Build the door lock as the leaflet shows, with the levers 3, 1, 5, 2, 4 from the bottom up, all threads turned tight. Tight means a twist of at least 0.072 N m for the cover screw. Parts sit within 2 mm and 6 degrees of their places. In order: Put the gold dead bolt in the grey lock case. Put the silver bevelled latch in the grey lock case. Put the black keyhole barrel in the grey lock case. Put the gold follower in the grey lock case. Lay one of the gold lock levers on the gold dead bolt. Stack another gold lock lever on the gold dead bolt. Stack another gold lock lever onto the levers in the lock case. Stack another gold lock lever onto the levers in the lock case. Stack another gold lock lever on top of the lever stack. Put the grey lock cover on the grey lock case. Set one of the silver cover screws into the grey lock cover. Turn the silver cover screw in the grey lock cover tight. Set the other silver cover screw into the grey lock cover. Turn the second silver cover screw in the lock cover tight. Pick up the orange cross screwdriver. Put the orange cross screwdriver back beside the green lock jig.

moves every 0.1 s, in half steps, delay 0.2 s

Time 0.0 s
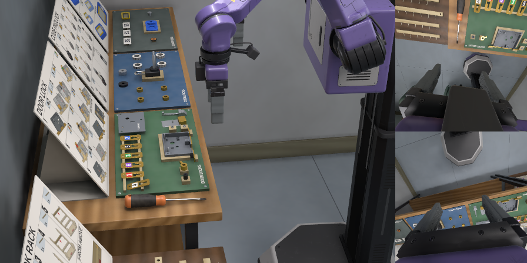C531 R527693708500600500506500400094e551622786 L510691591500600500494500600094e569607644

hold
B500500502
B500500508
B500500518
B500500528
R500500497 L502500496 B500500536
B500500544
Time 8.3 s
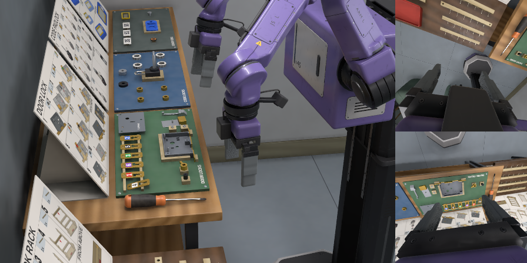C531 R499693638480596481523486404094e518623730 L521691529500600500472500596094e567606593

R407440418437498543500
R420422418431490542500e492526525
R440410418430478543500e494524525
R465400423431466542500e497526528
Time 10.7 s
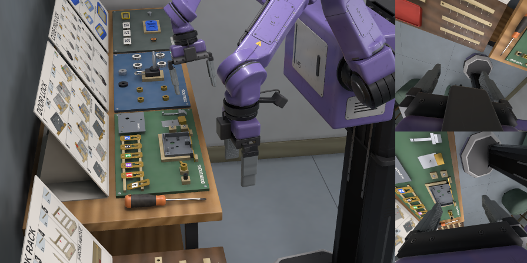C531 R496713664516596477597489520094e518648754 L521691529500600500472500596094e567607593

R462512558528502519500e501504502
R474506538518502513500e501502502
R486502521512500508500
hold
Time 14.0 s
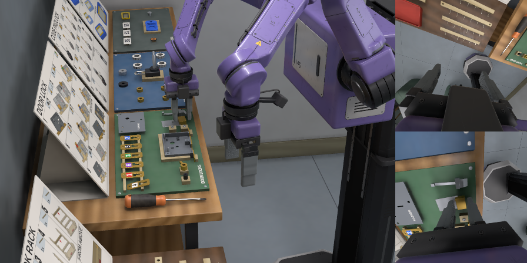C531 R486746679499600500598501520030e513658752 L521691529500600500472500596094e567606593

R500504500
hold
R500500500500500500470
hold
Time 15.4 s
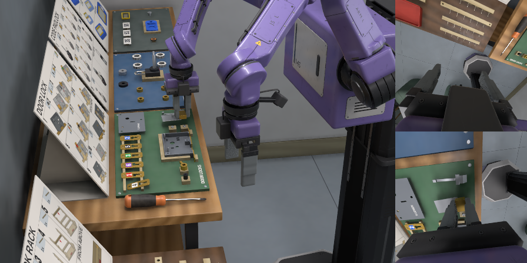C531 R487740676499600499598501520021e513656751 L521690529500600500472500596094e567606593

R530494361499510498500e448476373
R528498365497510500500e458484373
R526502382497508500500e469492387
R522508403e479500407
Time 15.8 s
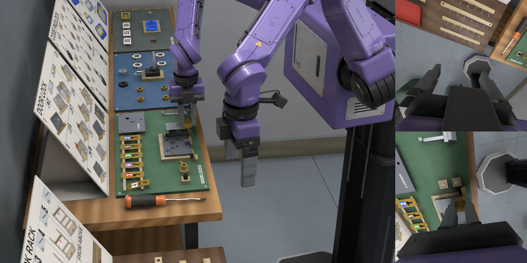C531 R491737653500600501599500514021e504650733 L521691529500600500472500596094e568607593

R515516435
R508520465497502500500
R502518486
R499514498
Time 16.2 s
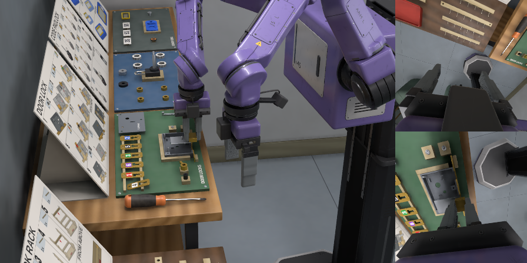C531 R495738638500600500599500511021e500649715 L521691529500600500472500596094e567607593

R500508500500500500500
R501506502
R500502500
hold
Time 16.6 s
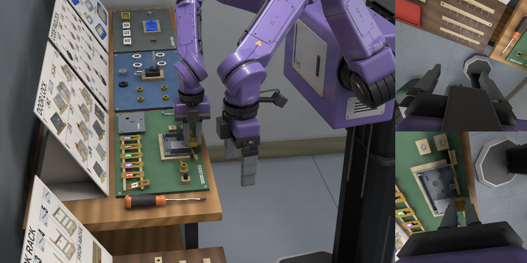C531 R495741637500600499599500510021e499651714 L521691529500600500472500596094e568607593

hold
hold
hold
hold
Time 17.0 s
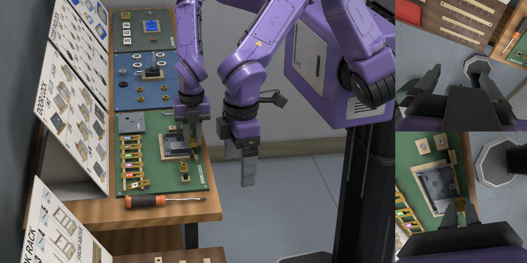C531 R495741637500600500599500510021e499651713 L521691529500600500472500596094e568607593

hold
R501500502
R500502503500498500500
R499504506
R499504506501496502500
R499504506
R500506503
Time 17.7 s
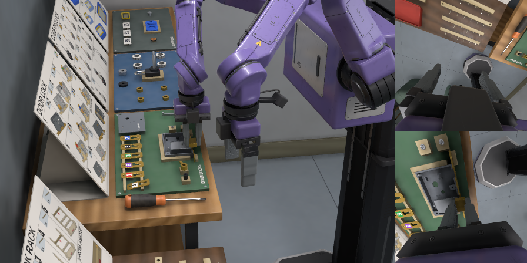C531 R495741637500600500599500511021e499651714 L521691529500600500472500596094e568607593

R501508502
R500512500
R500512500
R500510500
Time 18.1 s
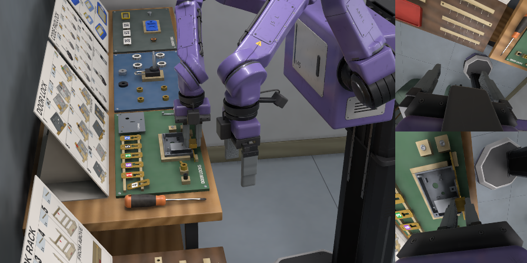C531 R495743638500600500599500512021e499651714 L521691529500600500472500596094e568607593

R500510500
R500510500
R500512500
R500510500
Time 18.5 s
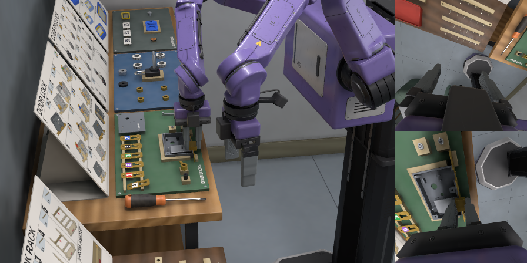C531 R495745638500600500599500512021e498652713 L521691529500600500472500596094e568607593

R500508500
hold
hold
hold
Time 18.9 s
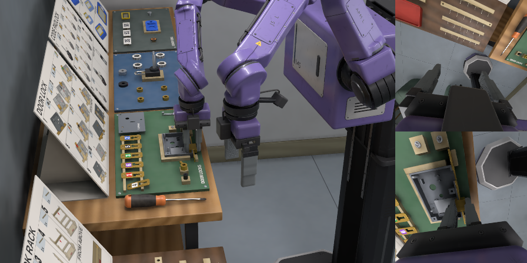C531 R495747638500600500599500512021e498653712 L521691529500600500472500596094e568607593

R501502502500500500510
R501502502500500500507
hold
R500500500
